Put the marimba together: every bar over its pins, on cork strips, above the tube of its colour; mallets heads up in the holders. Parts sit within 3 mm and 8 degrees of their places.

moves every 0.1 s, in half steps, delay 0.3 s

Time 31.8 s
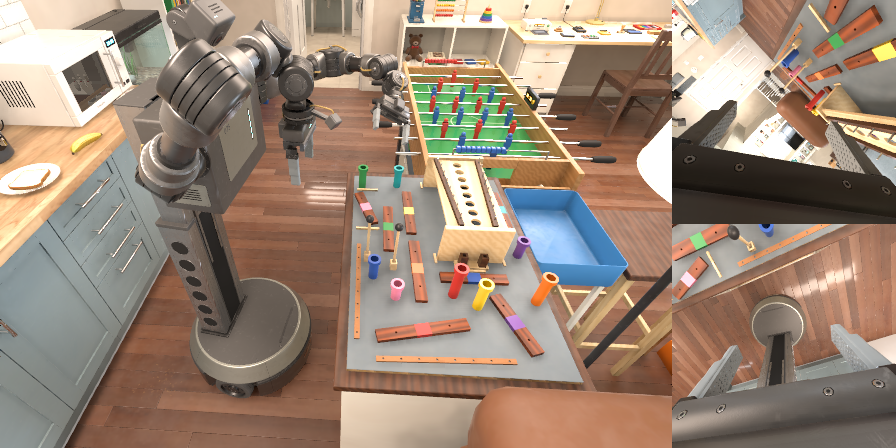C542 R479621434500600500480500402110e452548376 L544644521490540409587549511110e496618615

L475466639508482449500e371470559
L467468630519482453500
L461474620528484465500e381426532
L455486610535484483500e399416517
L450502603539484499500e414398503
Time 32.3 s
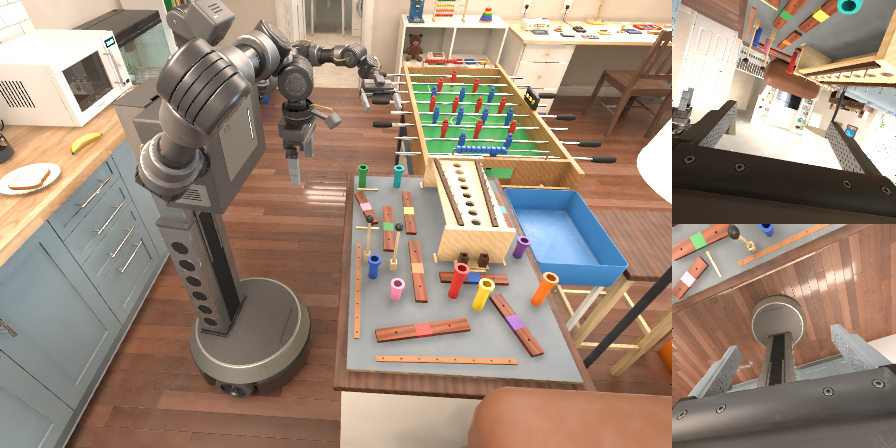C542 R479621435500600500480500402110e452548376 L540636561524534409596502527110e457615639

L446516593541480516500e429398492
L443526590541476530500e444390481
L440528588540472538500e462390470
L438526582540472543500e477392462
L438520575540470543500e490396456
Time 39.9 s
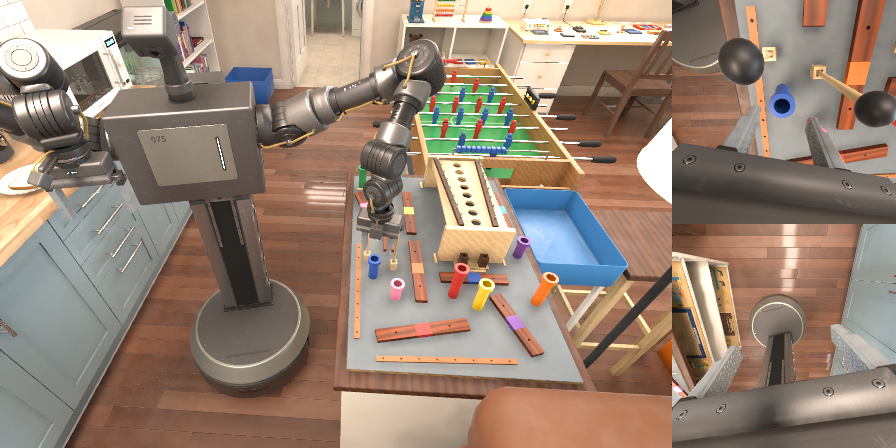C542 R377621394500600500401500484110e313548398 L527683425500600500595500468056e549573466

L498540503
L499542502
L499538502
L499526502499500502500
L500512500
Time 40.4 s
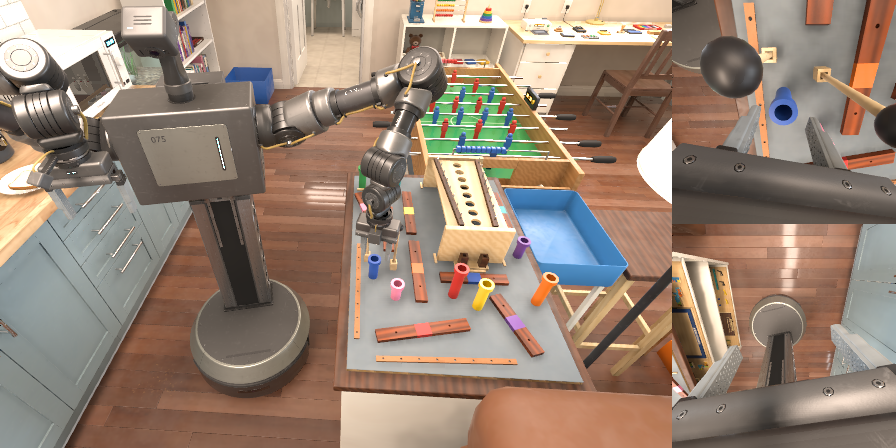C542 R377621394500600500401500484110e313548398 L527690425500600500595500468056e551578463

hold
hold
L498498499500500500475
hold
hold
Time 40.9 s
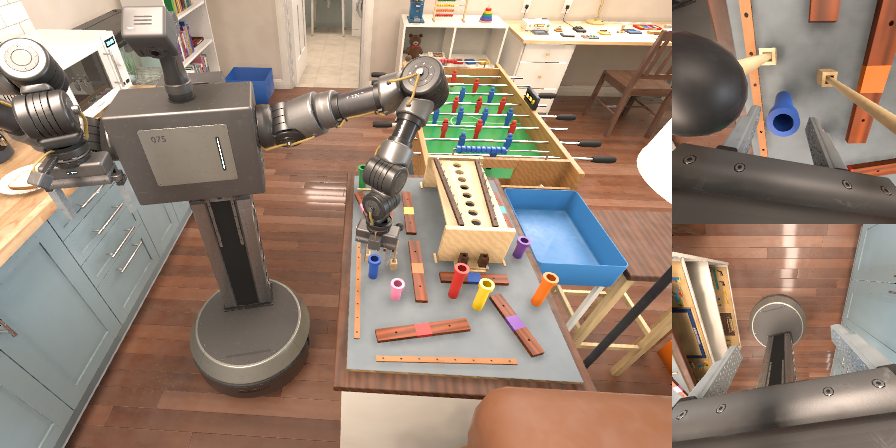C542 R377621394500600500401500484110e313548398 L527693425499600500595500468056e552581462

hold
L500498500
L500488500500500500493
L500472500500500500504
L500446500
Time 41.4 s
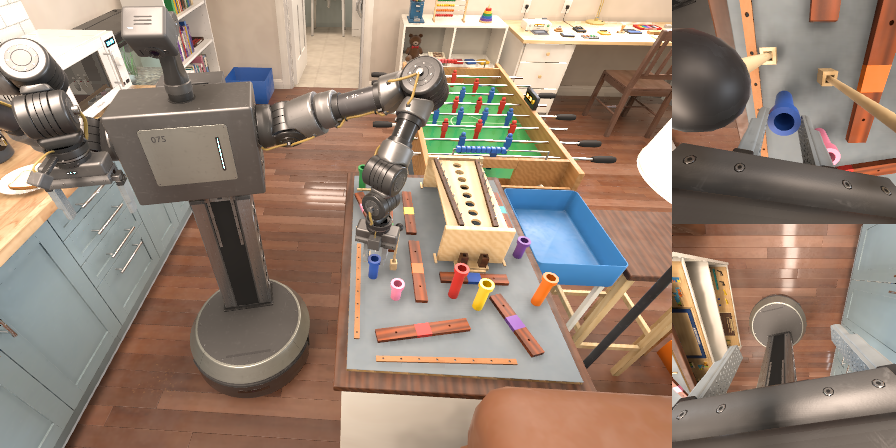C542 R377621394500600500401500484110e313548398 L527693425499600500595500468037e551580462

L499424502
L499404502
L499392502
L501386503
L506388506
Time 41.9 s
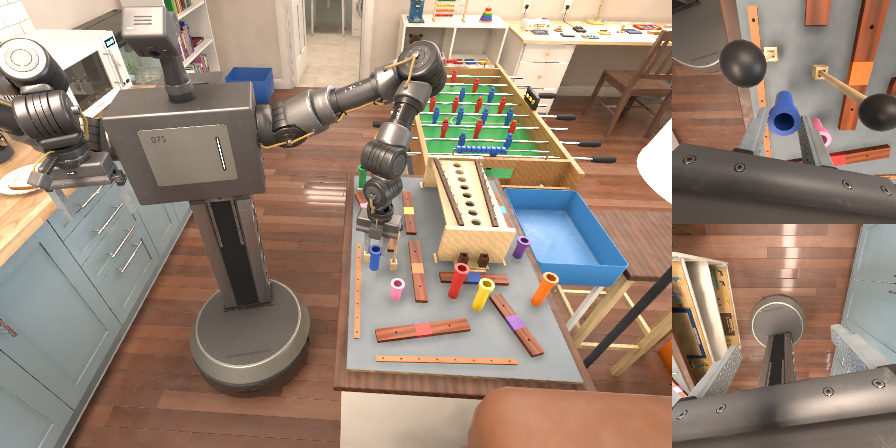C542 R377621394500600500401500484110e313548398 L527681425499600499595500468037e550574467

L523394513502498501500
L539404524502496501500e464456565
L563428539501494498500
L582452550501492498500
L594478557500492500500
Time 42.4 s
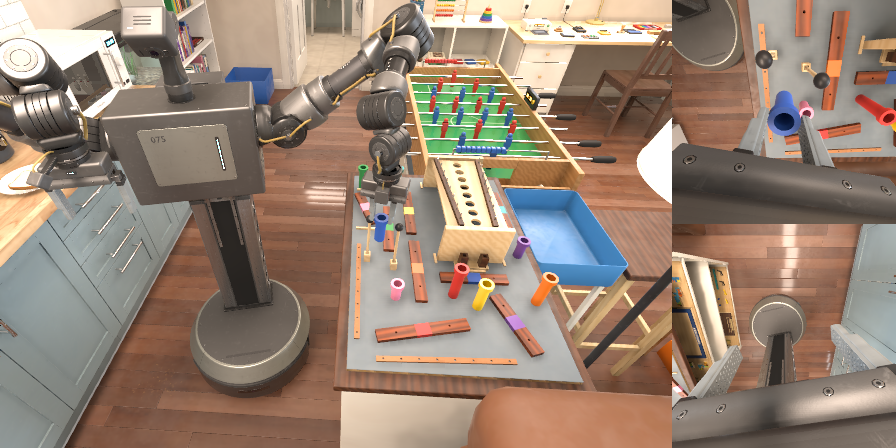C542 R377621394500600500401500484110e313548398 L531650427499600500595501470037e540556485

L598498559501492498500
L599508560501490498500
L598510559501490498500
L599510560501490498500
L599510560502490497500e502506508
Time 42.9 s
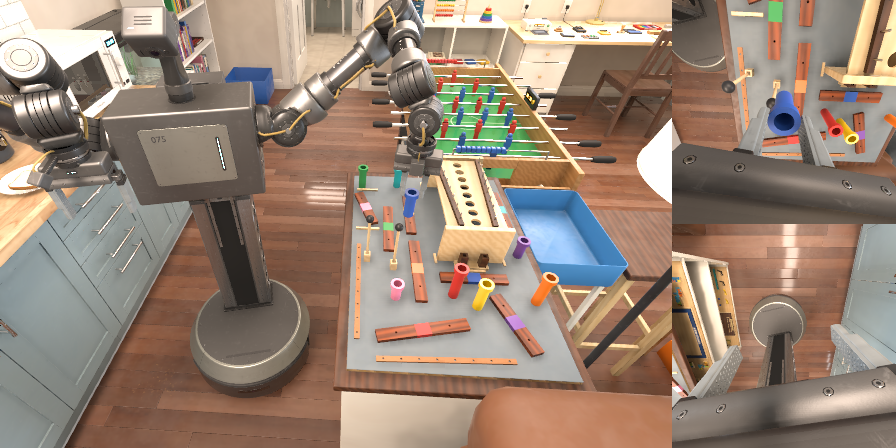C542 R377621394500600500401500484110e313548398 L551644440499600499597501476037e539557498

L598510559502490497500
L599510560501492498500
L599512560501492498500
L599512560503490499500
L599512560504490497500
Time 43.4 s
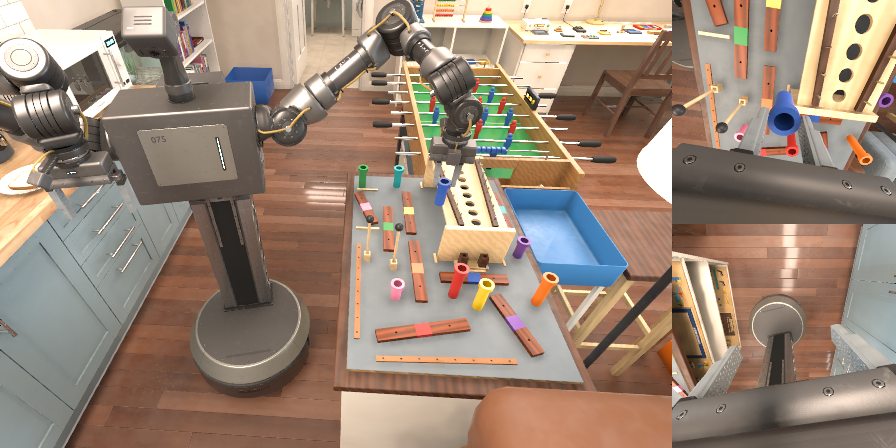C542 R377621394500600500401500484110e313548398 L576646455499600499599501484037e540561504

L596514558502492497500
L577536547501494498500
L552558534501496498500
L527562517
L510546506
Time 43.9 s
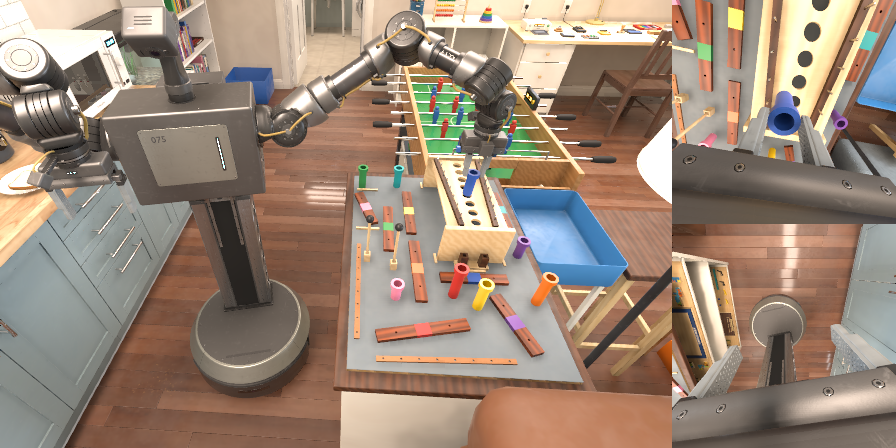C542 R377621394500600500401500484110e313548398 L602650470499600499600501493037e546567498

L502522501
L498506499
hold
hold
hold
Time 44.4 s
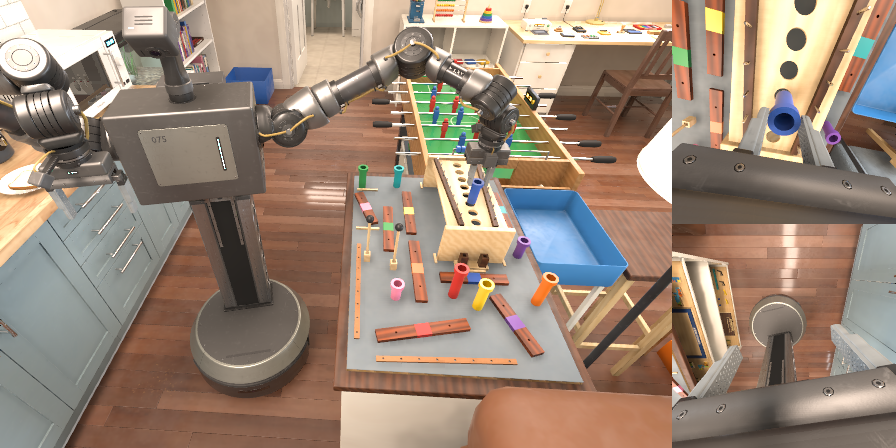C542 R377621394500600500401500484110e313548398 L606660472500600500600500493037e549574498

L499506502
L497510501
L497510501
L500510500
L500516500
